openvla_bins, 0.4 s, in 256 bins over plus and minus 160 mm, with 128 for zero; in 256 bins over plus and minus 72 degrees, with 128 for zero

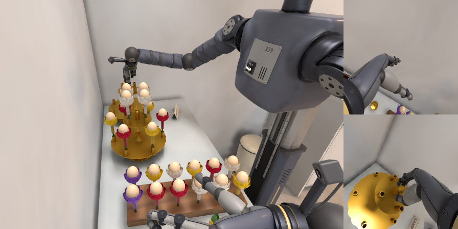R -257 -183 1137, -4 85 53, -37 -51 78, 25, tips 14 25 125, 24 66 126, 6 65 126, -10 43 55, -22 42 51. L 15 135 319, -75 -23 62, 67 -29 69, 96, tips 15 12 123, 21 -106 124, 4 -106 125, -13 -107 122, -28 -104 102. Base. Camera 691, 3 -85 -53

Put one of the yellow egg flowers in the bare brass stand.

128 126 126 128 128 128 180 129 110 128 128 146 128 128 147 128 128 126 133 128 128 131 128 128 128 128 128 128 255 128 128 128 128 128 128 128 128 128 128 128 128 128 128 128 128 128 128
